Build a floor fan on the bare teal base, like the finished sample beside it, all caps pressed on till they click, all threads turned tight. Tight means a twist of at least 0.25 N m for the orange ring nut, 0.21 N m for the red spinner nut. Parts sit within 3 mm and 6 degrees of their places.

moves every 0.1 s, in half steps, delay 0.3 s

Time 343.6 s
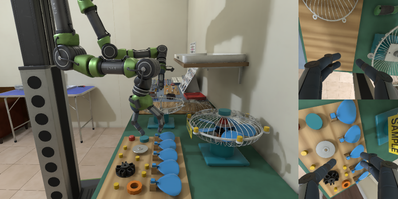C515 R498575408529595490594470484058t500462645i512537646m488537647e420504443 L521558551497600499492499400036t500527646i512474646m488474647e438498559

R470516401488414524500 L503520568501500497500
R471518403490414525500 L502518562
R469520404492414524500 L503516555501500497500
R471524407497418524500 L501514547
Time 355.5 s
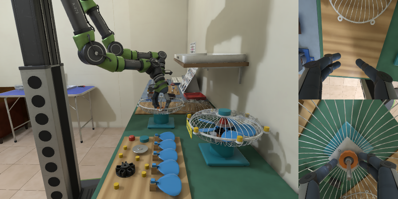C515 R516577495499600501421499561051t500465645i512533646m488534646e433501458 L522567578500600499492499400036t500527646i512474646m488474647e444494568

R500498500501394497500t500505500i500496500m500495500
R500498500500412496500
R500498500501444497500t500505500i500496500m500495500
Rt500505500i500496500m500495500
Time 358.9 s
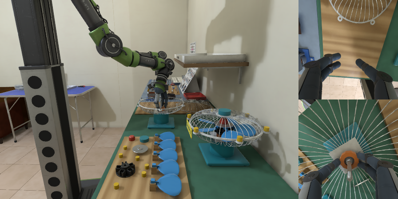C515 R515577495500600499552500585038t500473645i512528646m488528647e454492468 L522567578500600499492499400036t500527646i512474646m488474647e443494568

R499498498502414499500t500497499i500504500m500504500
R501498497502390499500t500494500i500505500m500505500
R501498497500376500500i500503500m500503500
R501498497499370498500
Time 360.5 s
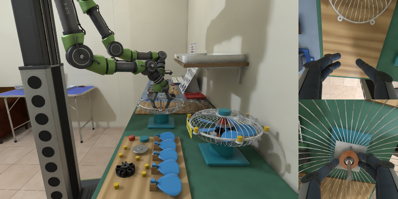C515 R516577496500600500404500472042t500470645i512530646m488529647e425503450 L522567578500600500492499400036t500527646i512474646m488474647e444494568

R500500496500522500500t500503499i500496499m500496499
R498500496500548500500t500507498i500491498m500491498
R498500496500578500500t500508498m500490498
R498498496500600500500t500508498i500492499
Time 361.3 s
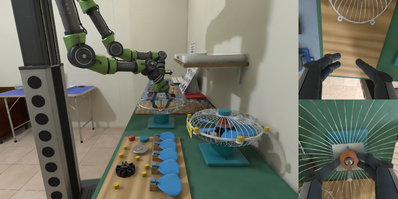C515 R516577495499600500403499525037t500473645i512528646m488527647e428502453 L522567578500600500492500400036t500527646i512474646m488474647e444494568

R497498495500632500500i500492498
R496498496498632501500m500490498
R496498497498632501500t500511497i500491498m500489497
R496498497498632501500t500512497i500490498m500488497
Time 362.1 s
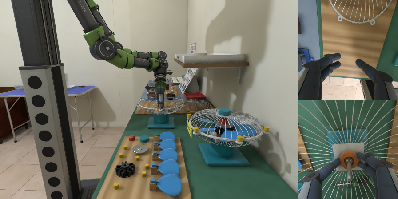C515 R516577495501600500525500597037t500474645i512528646m488527647e450494467 L522567578500600499492499400036t500527646i512474646m488474647e443494568

R498498496501488502500t500498500i500502500m500502500
R498498496500458500500t500497500i500503500m500503500
R499498498502424499500t500496500i500503500m500503500
R499498498502398499500t500494500i500505500m500505500
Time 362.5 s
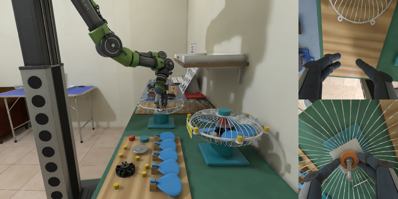C515 R515577495500600499547501588040t500472645i512530647m488529647e453493468 L522567578500600499492499400036t500527646i512474646m488474647e443494568

R499498498500378500500t500495500i500503500
R501498497499372498500t500496500m500502500
R499498498499370498500
R500500500499370498500
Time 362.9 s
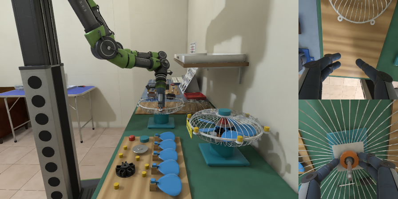C515 R516577495500600501494499600050t500467645i512534647m488534647e446496466 L522567578500600499492499400036t500527646i512474646m488474647e443494568

R500500500499370498500
R500498500501370497500
R500498500502372499500
R500498500502374499500i500499500m500499500
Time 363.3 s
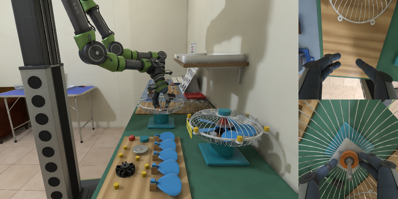C515 R516577495499600500425500566052t500465645i512534647m488534647e434501458 L522567578500600499492499400036t500527646i512474646m488474647e444494568

R500498500501388497500t500505501i500495500m500495500
R500498500501406497500
R500498500501434497500t500505500i500495500m500495500
Rt500506500i500495500m500494500
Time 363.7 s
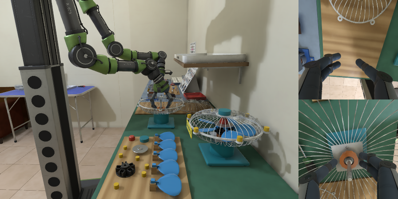C515 R516577495499600500400499497050t500466645i512533647m488533647e426503452 L522567578500600499492499400036t500527646i512474646m488474647e444494568

Rt500506500i500495500m500499500
Rt500505500i500500499
R499500498500514500500t500503499i500497499m500495499
R498500496500538500500t500508497i500492498m500491498
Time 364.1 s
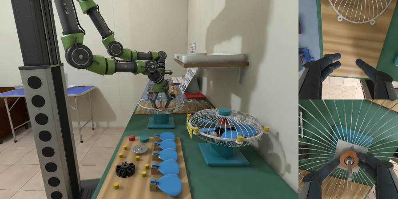C515 R516577496500600500405500469040t500472646i512529647m488529647e425503450 L522567578500600500492499400036t500527646i512474646m488474647e444494568

R497500495500568500500t500512496i500488498m500487497
R498498496500594500500t500512496m500487497
R498498496500614500500t500513496
R498498496499624498500t500509498i500494499m500491498
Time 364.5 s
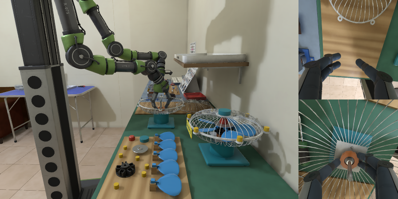C515 R516577495500600500401500487038t500473645i512528646m488528647e425503451 L522567578500600500492499400036t500527646i512474646m488474647e444494568

R498498496499630498500
R498498496499632498500
R498498496499632498500
R495498496498632501500t500510497i500493498
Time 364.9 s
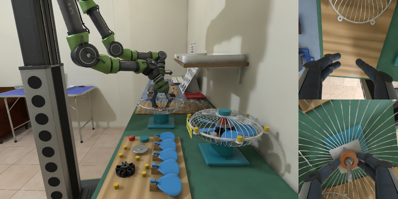C515 R516577495500600500416499555038t500473645i512527647m488528647e432502456 L522567578500600500492499400036t500527646i512474646m488474647e444494568

R496498497498632501500t500511497i500492498m500489497
R496498497499632503500t500512496i500491498m500488497
R496496497498624501500t500513496i500490498
R496496497500604500500
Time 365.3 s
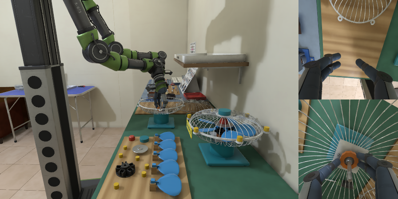C515 R516577495500600500481500598037t500473645i512527646m488528647e443497464 L522567578500600499492499400036t500527646i512474646m488474647e444494568

R496496497500576500500
R496496497501542502500
R498496496501518502500
hold
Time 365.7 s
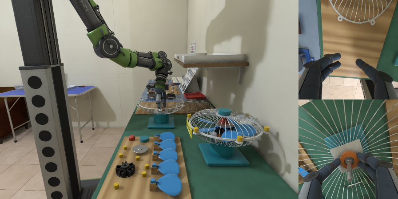C515 R515577495501600499544500590037t500474645i512528647m488528647e453493468 L523567578500600499492499400036t500527646i512474646m488474647e443494568

hold
hold
R496498497 L498498496
hold
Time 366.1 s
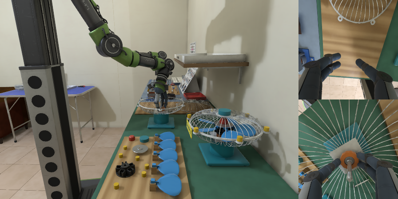C515 R515577495500600499552501586037t500474645i512528647m488529647e454492468 L522567578500600499492499400036t500527646i512474646m488474647e443494568

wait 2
R498498496500496500500t500508498i500493498m500491498
R498496496500488500500t500502500i500498500m500498500
R498496496502468499500t500499500i500501500m500501500
R498498496502446499500t500498500i500502500m500502500
R501500497502416499500t500496500i500503500m500503500
R499500498500390500500t500494500i500504500m500505500
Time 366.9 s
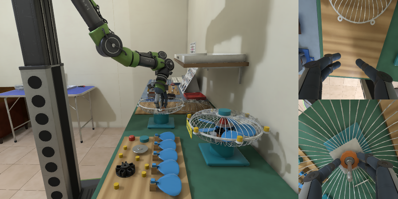C515 R515577495500600499548501588039t500473645i512529647m488530647e453493468 L523567578500600499492499400036t500527646i512474646m488474647e443494568

R502498499500376500500t500494500i500504500
R502498499500370500500i500502499m500502499
R500498500499370498500
R500498500499370498500i500499500
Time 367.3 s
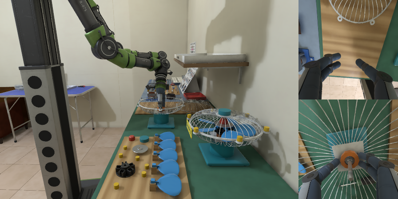C515 R516577494500600500498500600048t500468645i512533647m488533647e445497465 L523567578500600499492499400036t500527646i512474646m488474647e443494568

R500498500501370497500t500499500
R500498500502370499500
R497500499502372499500
R498498501501378497500t500503500i500497500m500497500
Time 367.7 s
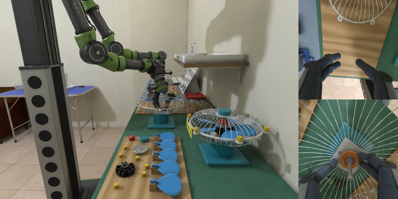C515 R516577495499600500428500569051t500466645i512534646m488534646e433501458 L522567578500600499492499400036t500527646i512474646m488474647e444494568

R500498500501394497500t500505500i500495500m500495500
R501498502501412497500i500495500
R500498500501444497500t500505500i500495500m500495500
R499498498502472499500t500505500i500495500m500496500
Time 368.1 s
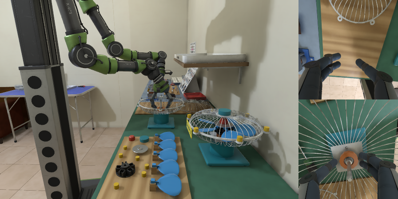C515 R516577495499600500400499500049t500467645i512533647m488533646e426503451 L522567578500600499492499400036t500527646i512474646m488474647e444494568

Ri500499500m500496500
R499498498500500500500t500501500m500501500
R499500498500522500500t500504499i500495499m500497500
R499500498500548500500t500509498i500491498m500493499
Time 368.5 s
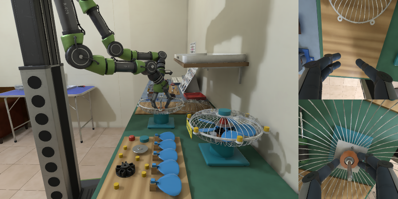C515 R516577495500600500405500468040t500472645i512529647m488529646e424503450 L522567578500600500492499400036t500527646i512474646m488474647e444494568

R498500496500578500500t500513496i500488497m500489497
R498498496500600500500
R498498496499616498500t500513496i500489497m500489497
R498498496499626498500m500490498
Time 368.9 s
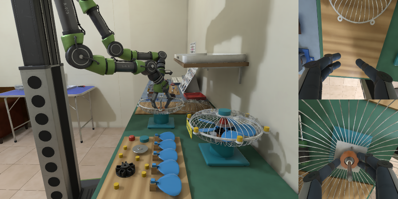C515 R516577495500600500401500485038t500473645i512528647m488528647e425503451 L522567578500600500492499400036t500527646i512474646m488474647e444494568

R498498496499632498500
R498498496499632498500
R498498496500632500500
R496498497498632501500
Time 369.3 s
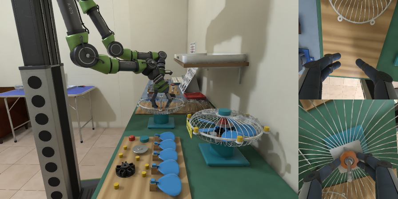C515 R516577495500600500414500551037t500474645i512527647m488528646e432501457 L523567578500600500492499400036t500527646i512474646m488474647e444494568

R496498497498632501500
R496496497498632501500
R496496497501618502500
R496496497501598502500t500511497i500490498m500490498
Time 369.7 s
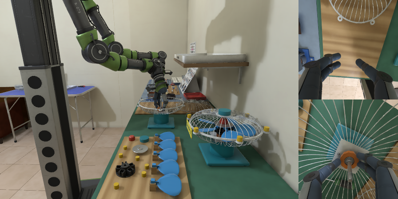C515 R516577495501600500477500597037t500474645i512528647m488528646e444497465 L522567578500600500492499400036t500527646i512474646m488474647e444494568

R498496496501564502500t500505499i500495499m500495499
R498496496501528502500t500499500i500501500m500501500
R498498496501488502500t500498500i500501500m500502500
R498498496502458499500t500497500i500502500m500502500
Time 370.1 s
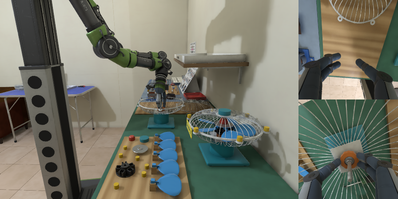C515 R515577495500600499543500590037t500474645i512528647m488528647e453493468 L523567578500600499492499400036t500527646i512474646m488474647e443494568

R501500497502424499500t500496500i500503500m500503500
R499500498502398499500t500494500i500504499m500505499
R500500500500380500500m500505500
R499498498500372500500t500496501m500502500
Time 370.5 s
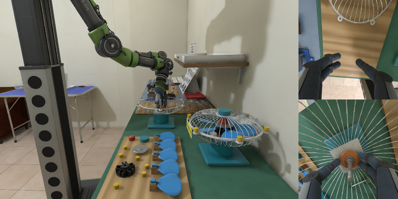C515 R516576494500600499536500593042t500472645i512531647m488531647e451494467 L522567578500600499492499400036t500527646i512474646m488474647e443494568

R500498500500370500500
R499498498499370498500m500499500
R500498500499370498500i500500501
R500498500501370497500
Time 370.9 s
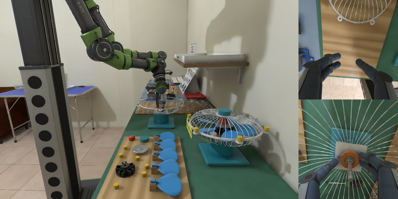C515 R516577495500600500466500594052t500466645i512534646m488535647e440499462 L522567578500600499492499400036t500527646i512474646m488474647e444494568

R500498500502372499500
R500500500502374499500t500501500i500499500
R500498500501386497500t500505500i500495500m500495500
R500498500501404497500t500505500
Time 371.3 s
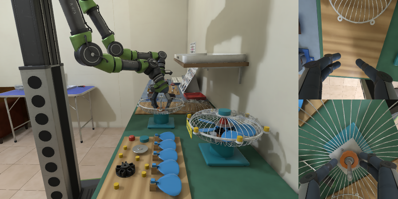C515 R516577495499600500409499542052t500465646i512535647m488535647e429502454 L522567578500600499492499400036t500527646i512474646m488474647e444494568

R500498500501436497500t500506500i500494500m500495500
R499498498501466497500t500506500i500494500m500495500
Rt500506500i500494500m500495500
Rt500501500i500499500m500499500
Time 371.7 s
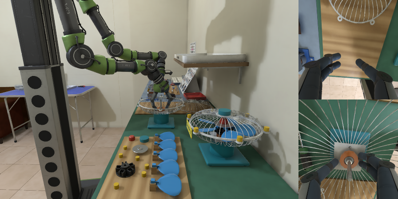C515 R516577495499600500403499477045t500469646i512531647m488531647e425503450 L522567578500600500492499400036t500527646i512474646m488474647e444494568

R499500498500514500500t500506498i500495498m500496499
R499500498500538500500t500511496i500491497m500492498
R498500496500568500500t500514495i500489497m500490497
R498498496500594500500
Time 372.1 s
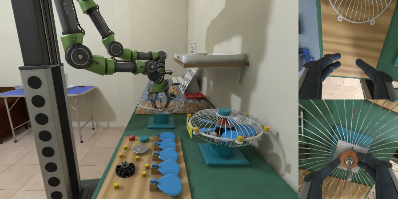C515 R516576495500600500405500469040t500472646i512529647m488529647e424503450 L522567578500600499492499400036t500527646i512474646m488474647e444494568

R498498496500614500500t500513496m500489498
R498498496500624500500
R498498496499630498500
R498498496499632498500
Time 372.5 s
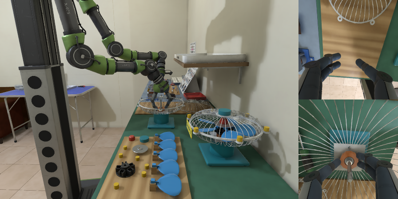C515 R516577495499600500401499510037t500474645i512527646m488528646e428503453 L523567578500600500492500400036t500527646i512474646m488474647e444494568

R496496497499632498500
R496496497498632501500
R496498497498632501500
R496498497498632501500
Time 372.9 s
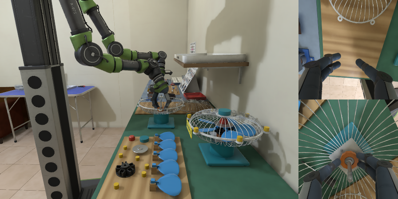C515 R516577495500600501436500577037t500474645i512527646m488529647e437500460 L522567578500600500492499400036t500527646i512474646m488474647e444494568

R496496497500624500500
R496496497501606502500
R498496496501576502500
R498496496501544502500
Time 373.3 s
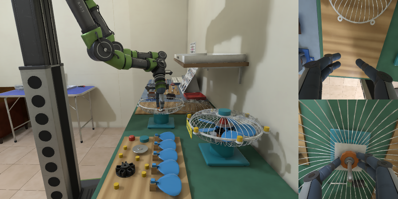C515 R515577495501600500510500599037t500474645i512527646m488529647e449495467 L523567578500600499492499400036t500527646i512474646m488474647e444494568

hold
hold
hold
R498498496500500500500
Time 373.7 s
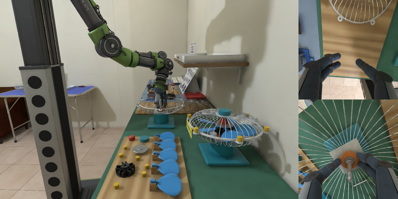C515 R515577495500600499551501586037t500474645i512528647m488529647e453493468 L523567578500600499492499400036t500527646i512474646m488474647e443494568

hold
Rt500511497i500488497m500487496
hold
Rt500510498i500489498m500488497
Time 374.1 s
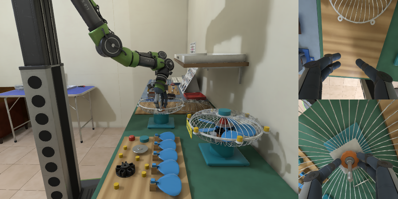C515 R515577495500600499552501586037t500475645i512528647m488529647e454492468 L522567578500600499492499400036t500527646i512474646m488474647e443494568

R498498496502496499500t500505499i500495499m500495499
R500498496503492501500t500499500i500501500m500500501
R500498496503476501500t500498500i500502500m500502500
R501498497503454501500t500497500i500502500m500502500
R501500497502424499500t500496500i500503500m500503500
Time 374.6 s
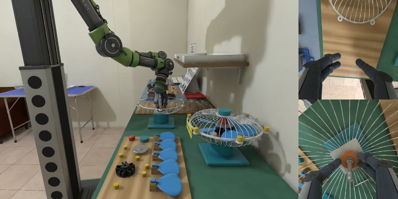C515 R515577495500600499550501586039t500474645i512530647m488530647e453493468 L523567578500600499492499400036t500527646i512474646m488474647e443494568

R499500498502396499500t500493500i500504500m500504500
R499500498500380500500i500504499m500502499
R499498498500372500500t500496500i500501499
R500498500499370498500
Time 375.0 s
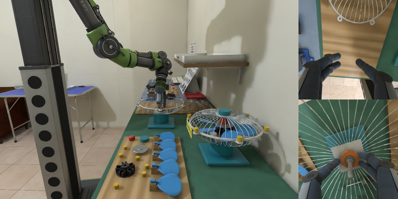C515 R516577494500600500513500599047t500469645i512533647m488534647e448495467 L523567578500600499492499400036t500527646i512474646m488474647e444494568

R500498500499370498500t500499500i500499500
R500498500501370497500
R500498500502370499500
R500498500502372499500
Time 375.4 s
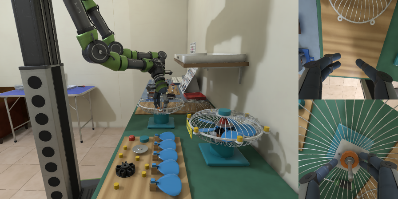C515 R516577495500600500440500580052t500466645i512535646m488534646e437500460 L522567578500600499492499400036t500527646i512474646m488474647e444494568

R500498500501374497500
R500498500501388497500t500504500i500495500m500495500
R500498500501406497500
R500498500501434497500t500504500i500495500
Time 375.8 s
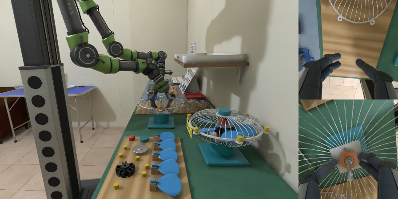C515 R516577495499600500401499514052t500466645i512534646m488534646e427503453 L522567578500600499492499400036t500527646i512474646m488474647e444494568

Rt500504500i500495500m500496500
Rt500504500i500495500m500496500
Rt500504500i500500501m500501500
R499500498500514500500t500504500i500501500
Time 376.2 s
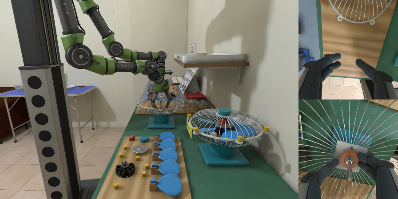C515 R516576495500600500405500470042t500470645i512529646m488530646e425503450 L522567578500600500492499400036t500527646i512474646m488474647e444494568

R498500496500538500500t500501500i500497499m500498500
R498500496500568500500t500506498i500492498m500493499
R498500496500594500500t500510497i500489497m500489498
R498498496500614500500t500512496i500489498
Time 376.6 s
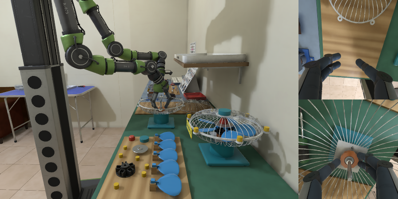C515 R516577495500600500403500476040t500473645i512529647m488530646e425503450 L522567578500600500492499400036t500527646i512474646m488474647e444494568

R498498496500624500500t500512497m500490498
R498498496499630498500
R498498496499632498500t500512497
R498498496499632498500
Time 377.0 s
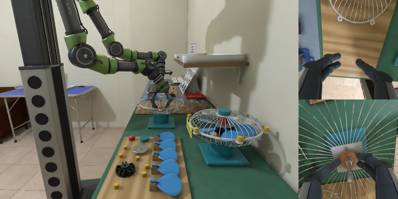C515 R516577495499600500407499538037t500474645i512527646m488528646e429502454 L522567578500600500492499400036t500527646i512474646m488474647e444494568

R498498496500632500500
R496498497498632501500
R496498497499634503500
R496498497499624503500
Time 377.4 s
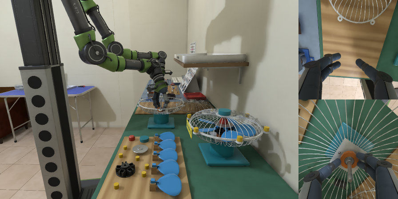C515 R516577495501600501462500592036t500474645i512527647m488528647e440499462 L522567578500600499492499400036t500527646i512474646m488474647e444494568

R498498496501604502500
R498498496501574502500t500506499i500494499m500494499
R497498495500538500500t500501500i500499500m500499500
R499498494500502500500t500499500i500501500m500501500
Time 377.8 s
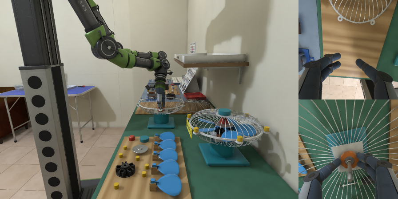C515 R515577495500600499534500594036t500474645i512527647m488528647e451494468 L523567578500600499492499400036t500527646i512474646m488474647e444494568

R500498496503466501500t500497500i500502500m500502500
R501500497503434501500t500495500i500502500m500503500
R501500497503404501500t500493500i500504499m500505499
R499500498500384500500t500494500
